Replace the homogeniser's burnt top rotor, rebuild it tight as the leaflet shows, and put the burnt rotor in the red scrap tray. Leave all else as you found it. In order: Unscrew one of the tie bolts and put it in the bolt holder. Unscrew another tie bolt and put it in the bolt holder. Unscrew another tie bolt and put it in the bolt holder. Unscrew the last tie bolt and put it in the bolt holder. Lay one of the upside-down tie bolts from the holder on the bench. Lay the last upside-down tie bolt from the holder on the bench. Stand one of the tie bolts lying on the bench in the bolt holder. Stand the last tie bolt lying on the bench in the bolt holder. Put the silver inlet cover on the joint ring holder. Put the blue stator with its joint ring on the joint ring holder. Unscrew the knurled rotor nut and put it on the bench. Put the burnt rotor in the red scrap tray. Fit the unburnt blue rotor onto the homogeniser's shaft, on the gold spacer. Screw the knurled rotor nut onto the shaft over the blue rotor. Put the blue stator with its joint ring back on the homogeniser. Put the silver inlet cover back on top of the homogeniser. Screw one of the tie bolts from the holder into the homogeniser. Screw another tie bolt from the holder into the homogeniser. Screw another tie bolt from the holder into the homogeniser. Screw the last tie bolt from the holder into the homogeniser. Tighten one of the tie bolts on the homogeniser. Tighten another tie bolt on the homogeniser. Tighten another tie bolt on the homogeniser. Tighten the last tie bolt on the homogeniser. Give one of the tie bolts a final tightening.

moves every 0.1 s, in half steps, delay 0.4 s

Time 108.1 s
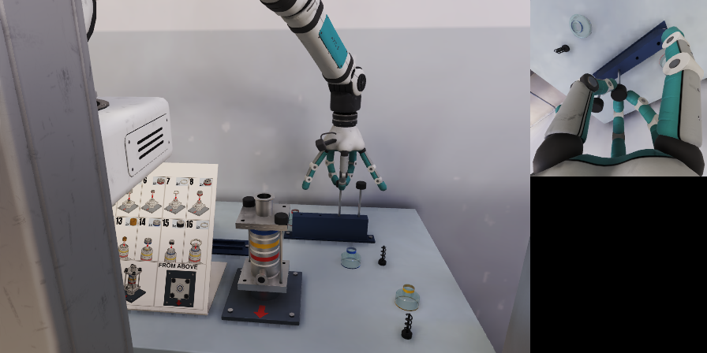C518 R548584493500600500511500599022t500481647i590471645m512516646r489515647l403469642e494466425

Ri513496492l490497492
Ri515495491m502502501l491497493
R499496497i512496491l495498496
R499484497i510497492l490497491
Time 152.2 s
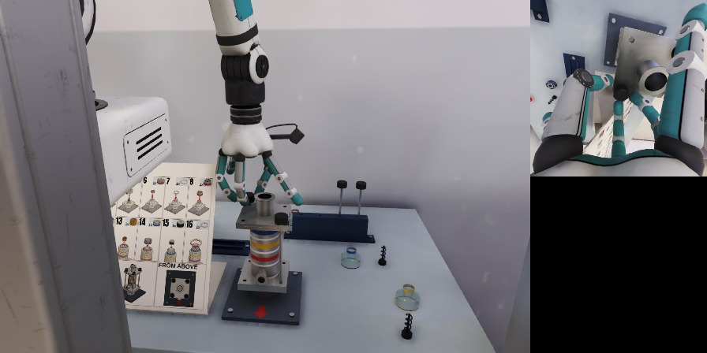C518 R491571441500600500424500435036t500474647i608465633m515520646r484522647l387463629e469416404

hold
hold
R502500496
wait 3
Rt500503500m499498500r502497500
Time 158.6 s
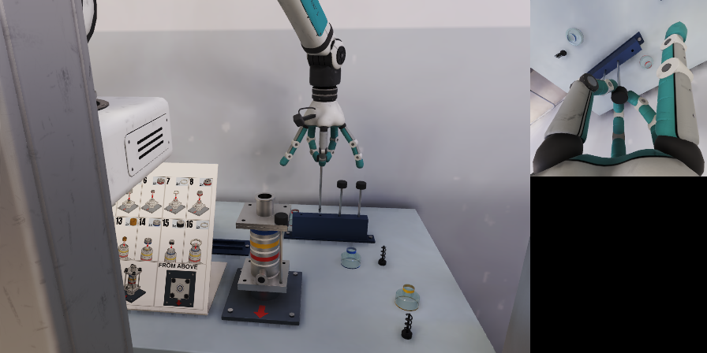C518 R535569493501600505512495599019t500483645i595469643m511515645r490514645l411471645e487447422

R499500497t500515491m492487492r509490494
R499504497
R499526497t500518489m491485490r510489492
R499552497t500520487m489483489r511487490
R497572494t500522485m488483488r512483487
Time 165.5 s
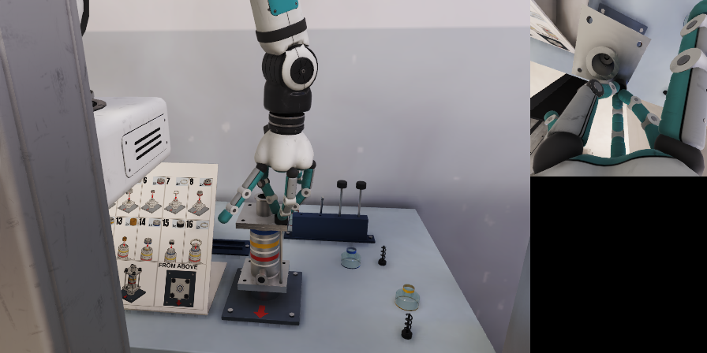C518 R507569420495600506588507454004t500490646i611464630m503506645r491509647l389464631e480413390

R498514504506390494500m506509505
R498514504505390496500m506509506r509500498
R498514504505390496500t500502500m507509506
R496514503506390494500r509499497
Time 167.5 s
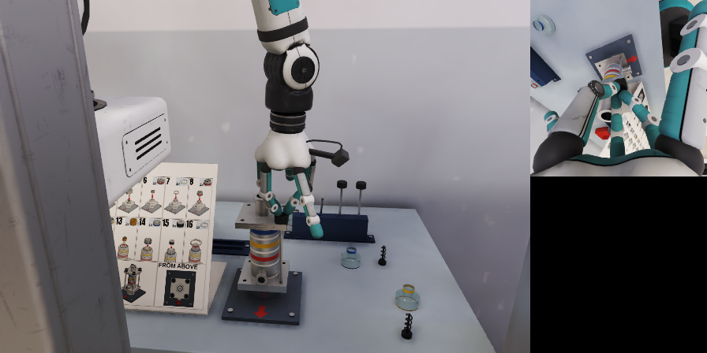C518 R508569421495600506402496480005t500490647i611464630m504508646r490507647l388464630e480413390

R497504496
R498494495499506502500m515509507
R498492495498542504500
R497496496495582504500t500501499
R498498499494604506500m494497497
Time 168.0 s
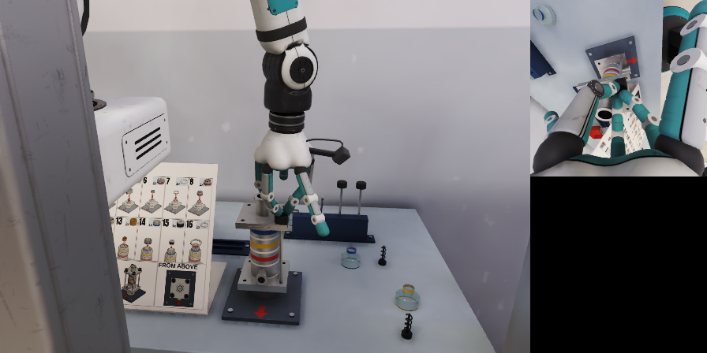C518 R507569421495600507403497475005t500489647i611464630m504508646r491508647l388464630e479413390

R500498500494608506500m489493495
R501500498496606507500
R501500498496606507500m494496497
R499500497494608508500
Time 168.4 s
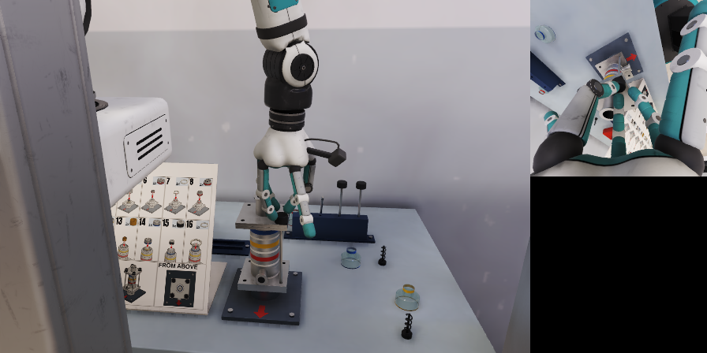C518 R507568420495600506400495506015t500489647i611464630m518516652r494509647l388464630e478412389

R498498499494608508500m498499499
R498498499494606506500
R499500497494606506500
R499500497494608506500
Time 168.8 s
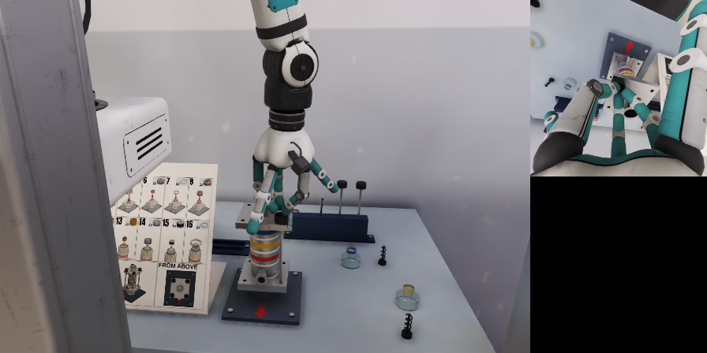C518 R507568421495600507435492575007t500490646i611464630m508510648r493509647l388464630e479412389

R501500498496608507500
R500498500496606507500
R498498499494606506500
R498498499494608506500
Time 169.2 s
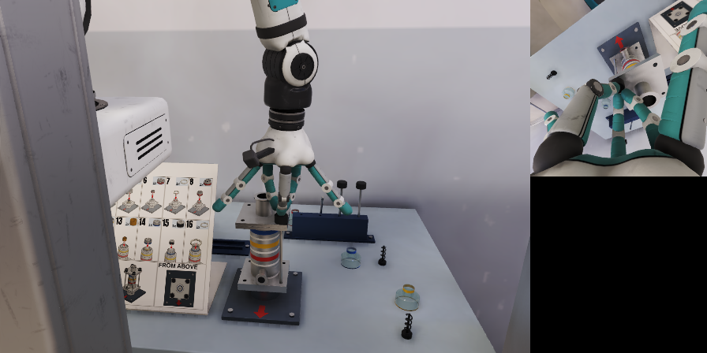C518 R507568421495600506518495598006t500490646i611464630m507509647r493509647l388464630e478412390

R499500497494608506500
R501500498496608507500
R501500498496608507500
R499500497494606506500
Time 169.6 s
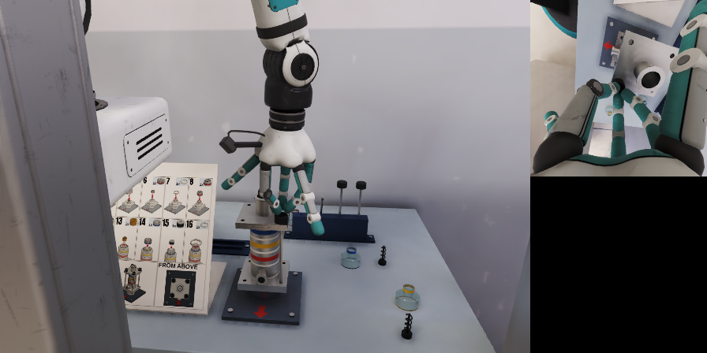C518 R507568421495600506583501556006t500490646i611464630m507509647r493509647l388464630e478412390

R498498499494606506500
R498498499496608507500
R499498497496608507500
R499500497494606506500
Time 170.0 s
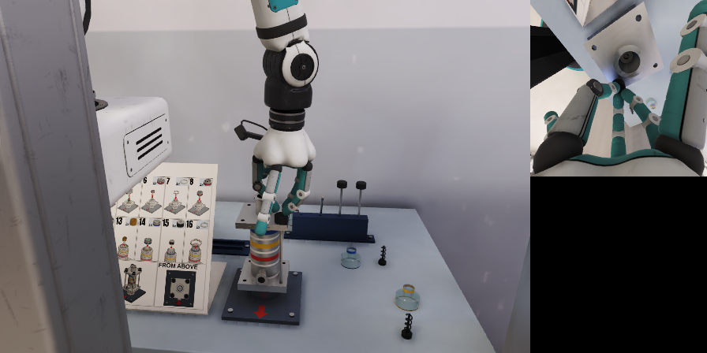C518 R507568421495600506598506479006t500490646i611464630m507509647r493509647l388464630e479412390

R501500498494606506500
R500500500494608506500
R498498499494608506500
R498498499496608507500
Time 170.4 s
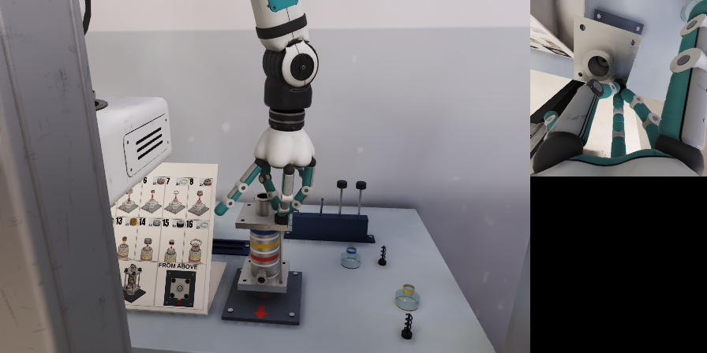C518 R507568421495600506553508416006t500490646i611464630m507509647r493509647l388464630e478412390

R499498497496606507500
R499500497494606506500
R499506497495580504500
R498518499498538504500
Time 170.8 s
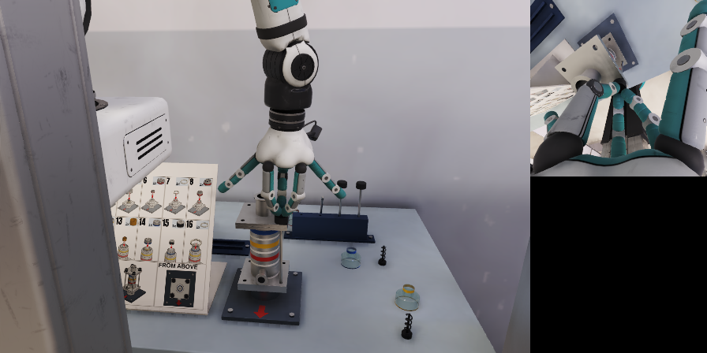C518 R507568421495600506477505403006t500490646i611464630m507509647r493509647l388464630e478412390

R500518500501482498500
R500516500503432495500
R499514502506404494500t500499501
R499514502506394494500m499498499r502499500
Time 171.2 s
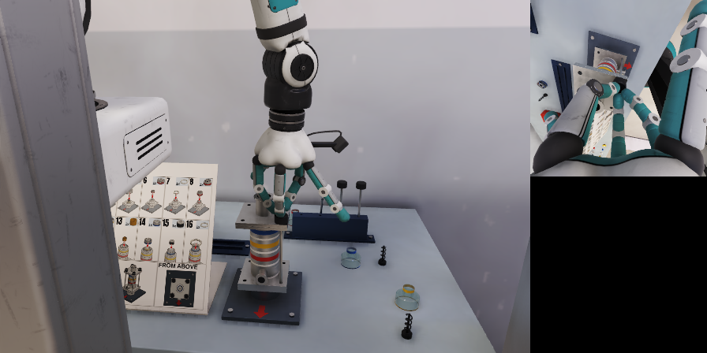C518 R507569420495600506423500436006t500490646i611464630m508509647r493509647l388464630e479413390

R501514503506390494500t500498502
R501514503506390494500m498497499r502500500
R500514504506390494500r502500500
R498514504506390494500
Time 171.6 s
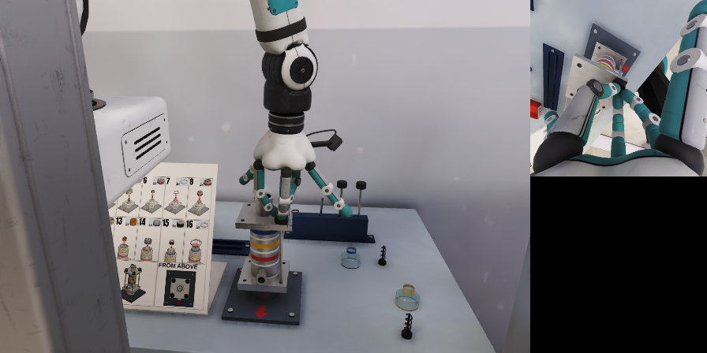C518 R507569420495600506462504408006t500491645i611464630m507510647r493509647l388464630e479413390

R498514504506390494500t500497502m497497498r503500500
R498514504506390494500
R495514504506388494500
R495514504506388494500
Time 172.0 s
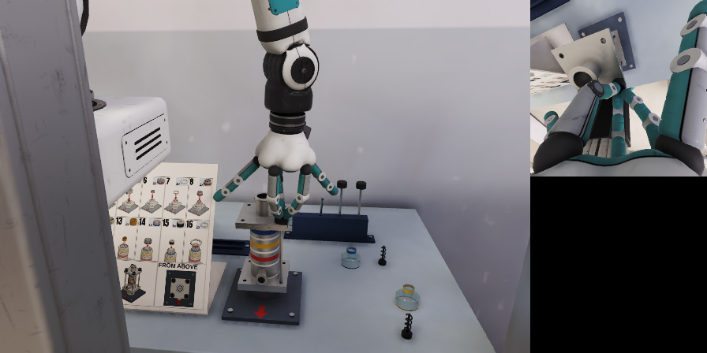C518 R508569420495600506539507408005t500491646i611464630m507509647r493508646l388464630e480413390

R495516502506390494500m496497497
R495516502506390494500r503501500
R495516502506390494500t500496502r504501500
R496516500506390494500t500495502m496496497
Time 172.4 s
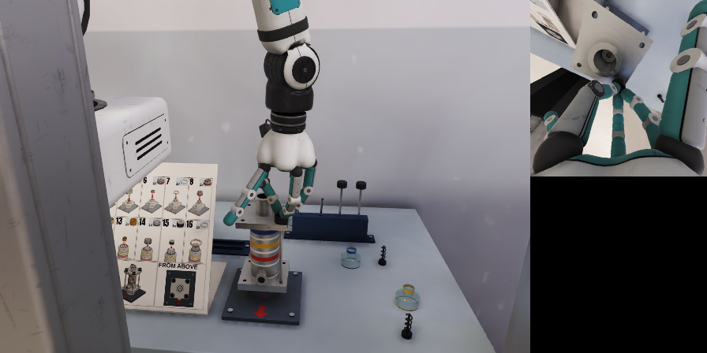C518 R508569420495600506593506464005t500491646i611464630m507509648r493508646l388464630e479413390

R496516500506390494500m498498498r504500500
R494516499505390496500m499499499r504500500
R494516499505390496500t500494503m499500500
R495516497505390496500r504500500
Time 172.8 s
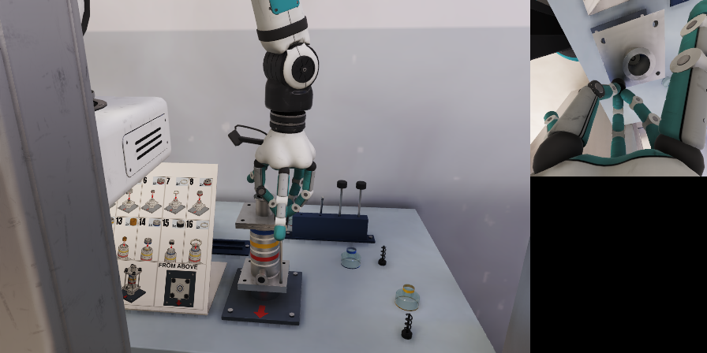C518 R508569421496600506595502532005t500491646i611464630m507509647r493509647l388464630e479413390

R495516497506388494500m499500500
R495516497506388494500t500493504
R496516498505390496500r504500499
R497516496503390495500t500492505
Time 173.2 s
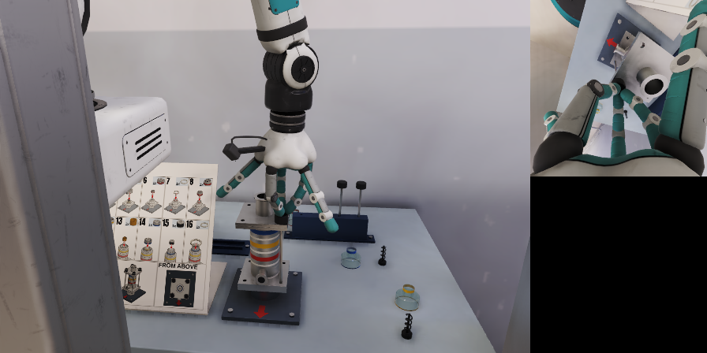C518 R508569421496600506543496590005t500491645i611464630m507509647r493509647l388464630e479413390

R497516496504390493500
R497516496506390494500t500490505m498498499r504499498
R497516496505390496500r502499499
R498516499504390493500t500489505r501499499
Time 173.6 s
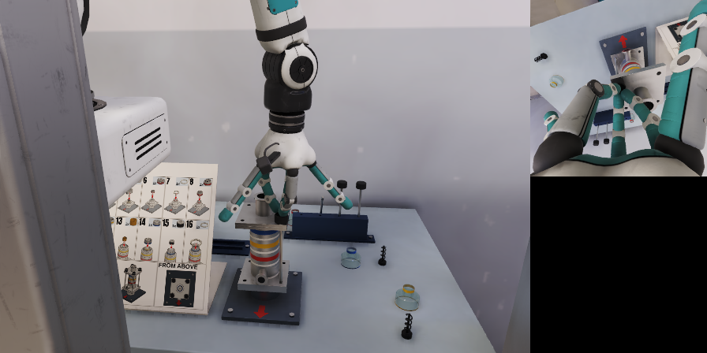C518 R508569421495600507457492590005t500492645i611464630m507510647r494509648l388464630e479413390

R498516499504390493500t500488506m499496499r501499499
R501516498506400494500t500488506m499496499
R501516498504438497500t500487506r502499499
R502516501501476498500r502500499
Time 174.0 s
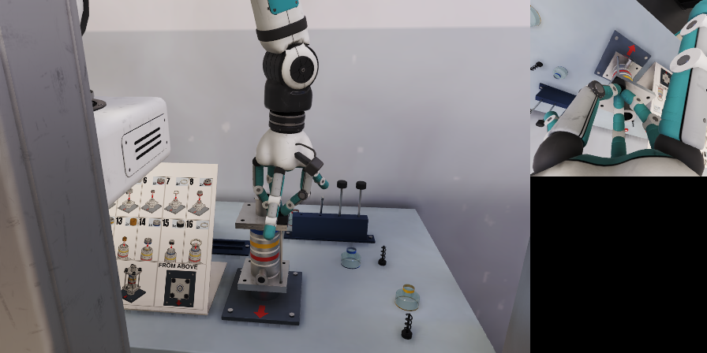C518 R507569421495600506405493531005t500493645i611464630m506510647r493509648l388464630e479413390

R502516501t500486506m499496498
Rm499495498
R502514501t500485506
R502502501m499495498
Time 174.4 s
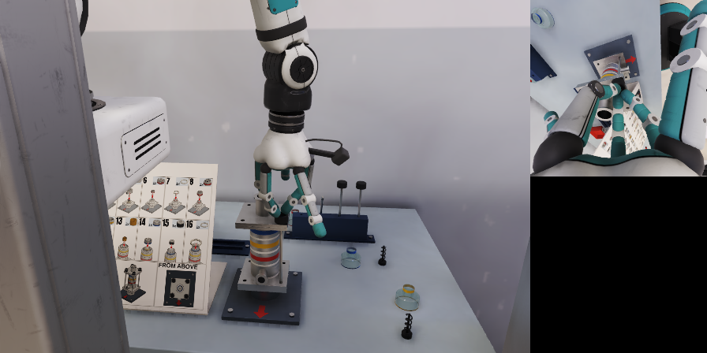C518 R507568420495600506403497477005t500492645i611464630m506510647r492509647l388464630e479413390

R502492501501508503500t500485507r501500500
R504492502498546504500t500486506m499499499
R501496498495586504500t500503499m499502500
R499498497494604506500t500511496
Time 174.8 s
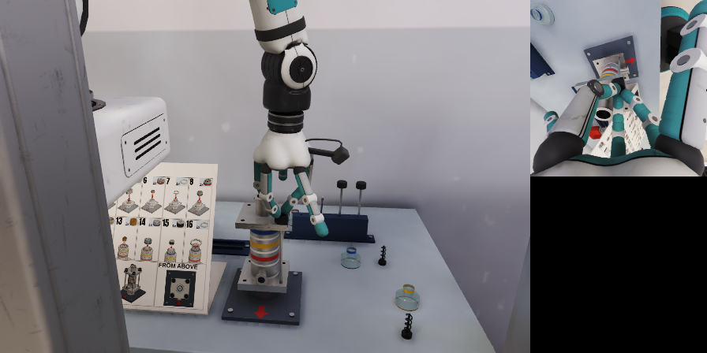C518 R507568420495600506403497475005t500490646i611464630m507507647r493509647l388464630e479413390

R498498499496606507500t500511495
R498500499496606507500t500506497
R499500497494608506500
R499500497494608506500t500501500
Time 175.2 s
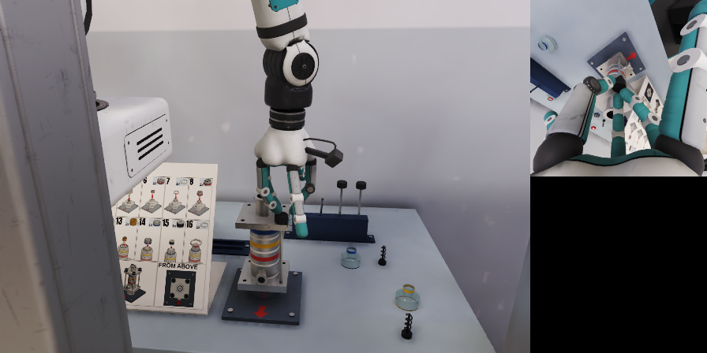C518 R507567421495600506402494518011t500481650i611464630m507507646r493509647l388464630e478412389

R500500500494608506500
R500500500494608506500
R499498497496606507500
R499498497496606507500
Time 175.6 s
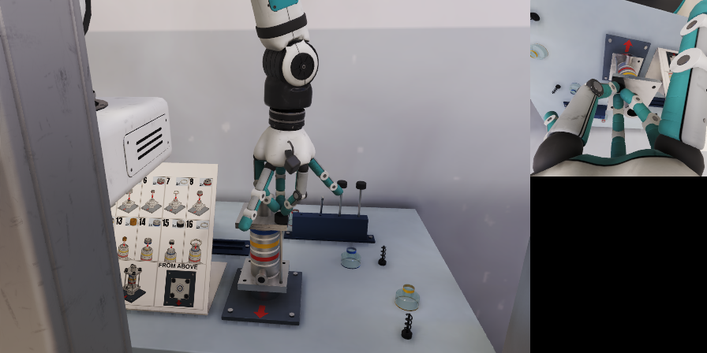C518 R507567421495600506453492588006t500489647i611464630m507508646r493509647l388464630e478412389

R499500497496608507500
R500500500494608508500
R498500499494606508500
R499498497494606506500
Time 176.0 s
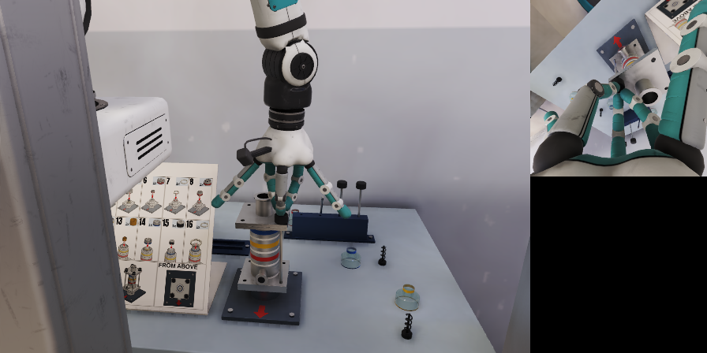C518 R507567421495600506530495595006t500489647i611464630m507508646r493509647l388464630e478412389

R499498497496608507500
R501498498496608507500
R501500498494608506500
R498500499494606506500
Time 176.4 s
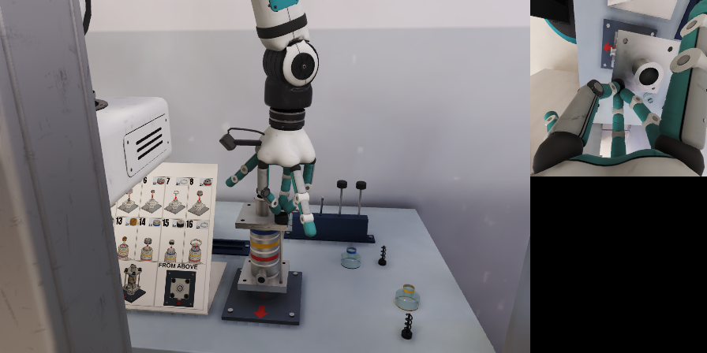C518 R507568421495600506584501554006t500489647i611464630m507508646r493509647l388464630e478412390

R498500499494606506500
R499498497494608506500
R499498497496608507500
R499500497496606507500
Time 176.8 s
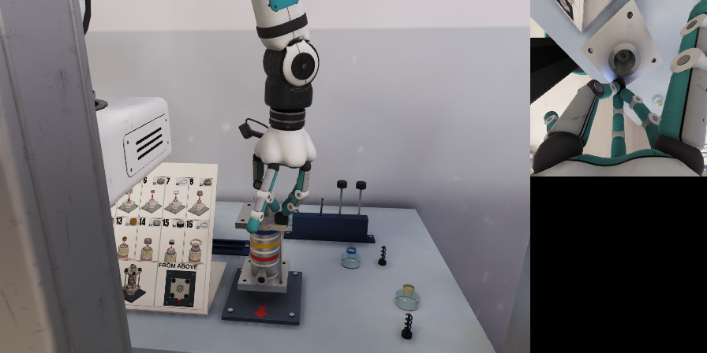C518 R507567421495600506595507468006t500489647i611464630m507508646r493509647l388464630e478412389

R498500499494606506500
R500498500494608506500
R500498500494608506500
R499500497494608506500
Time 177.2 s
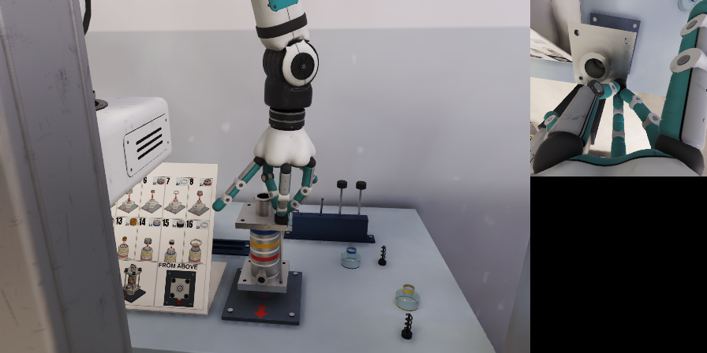C518 R507567421495600506552508415006t500489647i611464630m507508646r493509647l388464630e478412389

R499500497494606506500
R499498497496606507500
R498506499497576505500
R498518499
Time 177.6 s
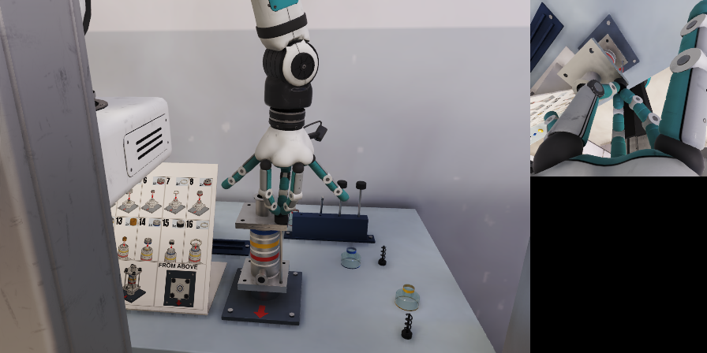C518 R507568421495600506465504406006t500489647i611464630m507508646r493509647l388464630e478412390

R500518500501476498500
R500514500503430495500m500502501
R500514500504402493500r502499499
R500514500506392494500m501502502r503499499
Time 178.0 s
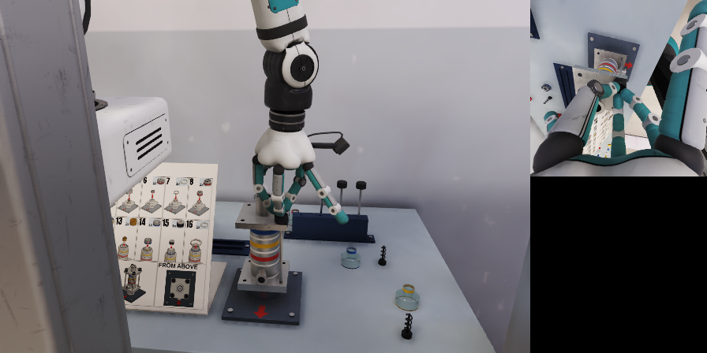C518 R507568421495600506422500437005t500489647i611464631m506507645r492509647l388464630e479413390

R500514500506390494500m501503502
R499514502506390494500m501503503r504499499
R499514502506390494500t500502499m501504503
R499514502506390494500r505500499
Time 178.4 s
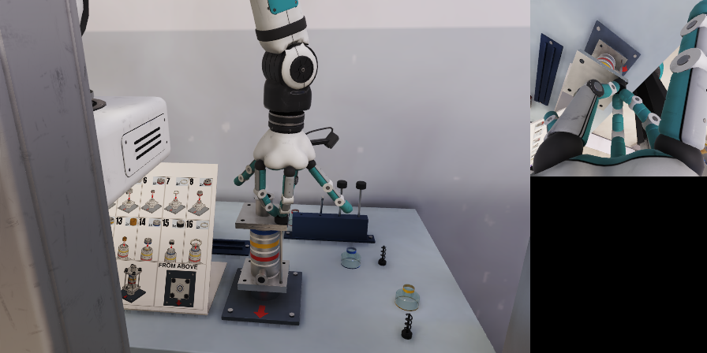C518 R507569420495600506464504407005t500489647i611464631m506507645r492509647l388464630e479413390

R499514502506390494500m503505504
R497514501506390492500t500503498m504506504r507500498
R497514501506390492500
R497514501506390494500m505507505r508500498
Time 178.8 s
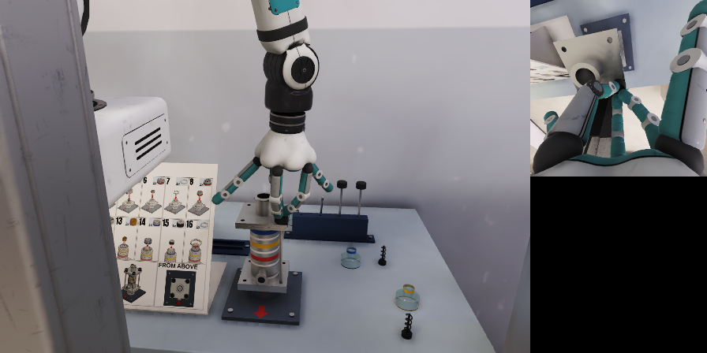C518 R508569420495600506550508414005t500488647i611464631m504506645r491509647l388464630e479413390

R497514501505390496500t500504498m505507505r509500498
R497514501505390496500r509499498
R497514501506390494500m506508506r509499498
R497514501506388494500t500504498r509499497
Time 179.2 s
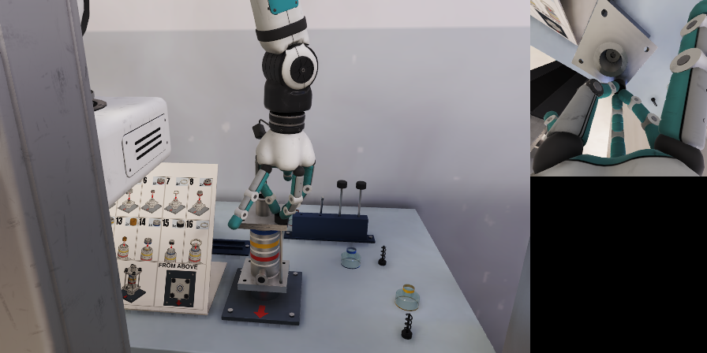C518 R508569420496600506594506466005t500488647i611464631m504506645r491509647l388464630e479413390

R497514501506388494500r509499497
R497514501505390496500t500504498m506509505
R497514501503390495500m506509505r509498496
R496514500504390493500r510497496
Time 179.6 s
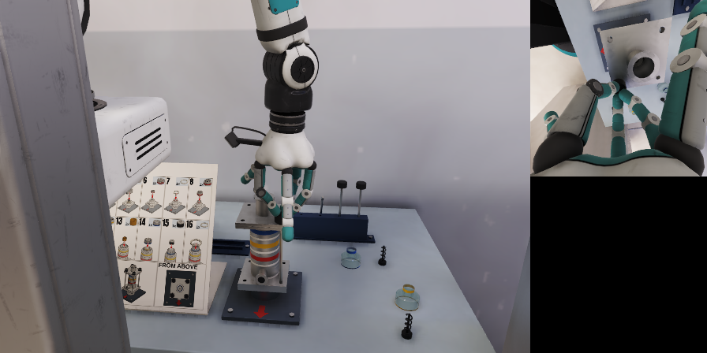C518 R508568420496600507585500552005t500489647i611464631m505507646r492509648l388464630e479413390

R495514502506390494500t500504499
R495514502505390496500m506509505
R495516502503390495500t500503499r510495495
R495516502504390493500r510494494
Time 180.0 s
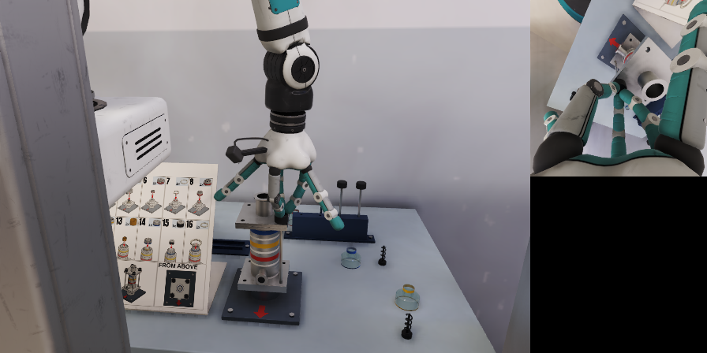C518 R508568420496600507522495597006t500490646i611464631m505508646r493511648l388464630e479413390

R495516502506390494500t500502499m507508505r505495496
R494516499506390494500r502496498
R494516499506390494500t500502499r501497498
R494516499506390494500
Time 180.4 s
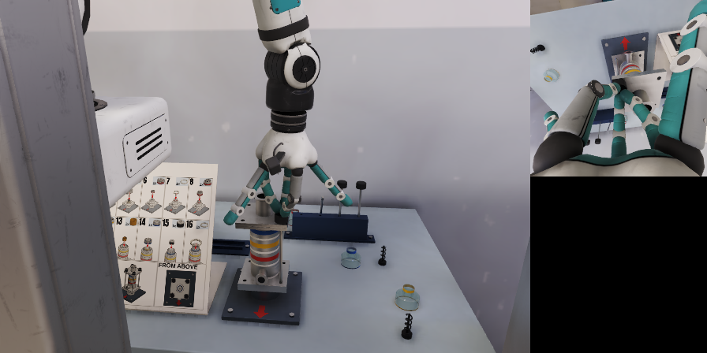C518 R508568420495600506455492589006t500491646i611464631m506509646r493512648l388464630e479413390

R496516500506390494500t500501499
R496516498506402494500m509507506
R496516498502442496500r503498498
R496516498501480498500r503498499
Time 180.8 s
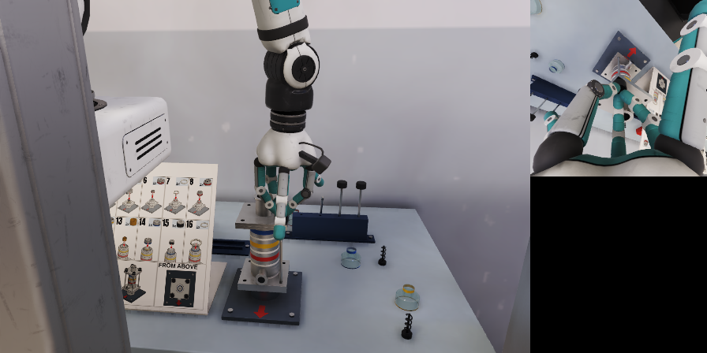C518 R508568421495600506405494530006t500490646i611464631m505509646r492510648l388464630e479413390

R498516499m510508507r502499499
Rt500503499m511509507
R498512499
R498502499t500503499
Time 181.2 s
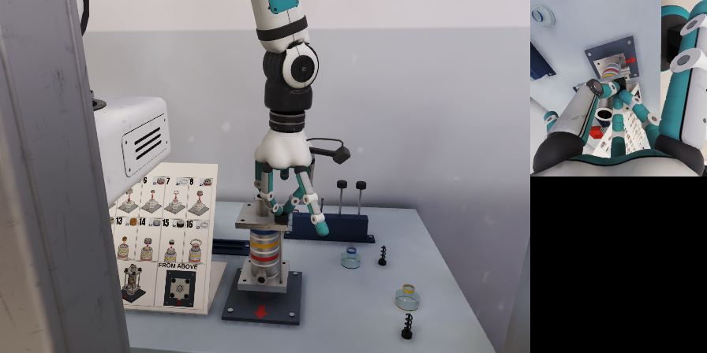C518 R507568421495600506403497476006t500489646i611464631m504508646r492509647l388464630e479413390

R498494499499510502500m512510507
R499494497498550504500t500501500
R498498495497588505500t500499501m509509505
R499498497494604506500t500498501m496497498
R498498499494608508500m491492494
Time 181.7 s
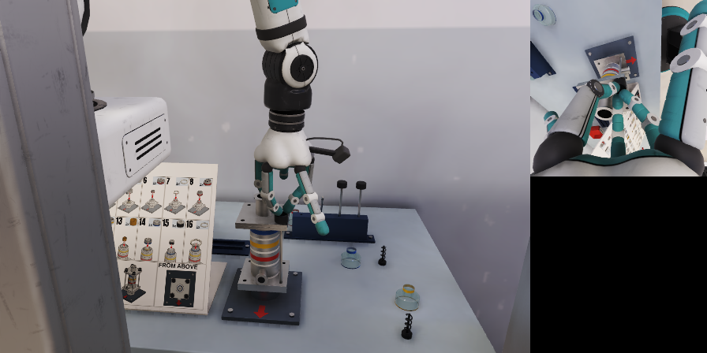C518 R507568421495600506403497477005t500491646i611464631m507508647r492509647l388464630e478412390

R498498499494608506500
R499500497494606506500
R501500498496606507500
R501500498496608507500r501500500
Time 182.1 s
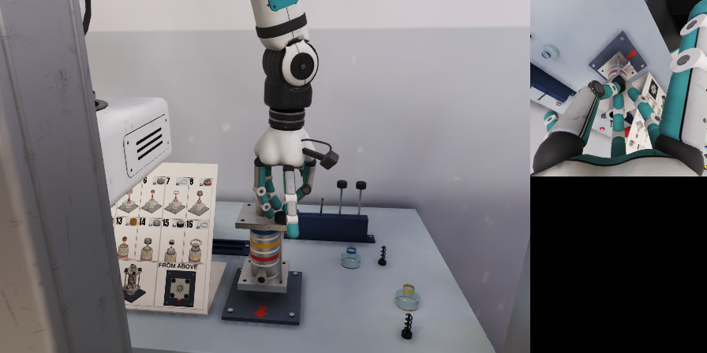C518 R507567421495600506405494529013t500490647i611464631m515516653r493509647l388464630e478412389

R498498499494608506500
R498498499494608506500
R498500499494606506500
R501500498496606507500
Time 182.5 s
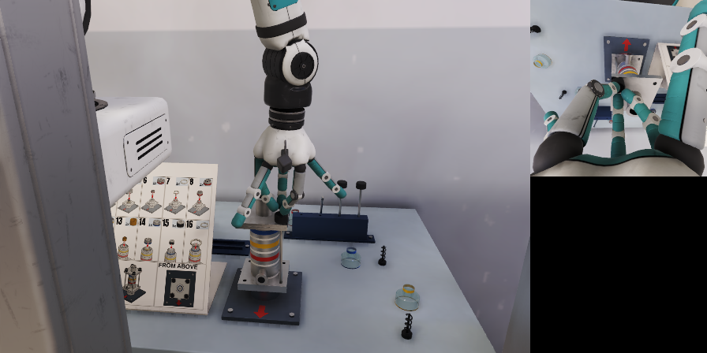C518 R507567421495600506454492589006t500490647i611464631m508509647r493509647l388464630e478412389

R501500498496608507500
R499498497496608507500
R498498499494606508500
R498500499494606508500
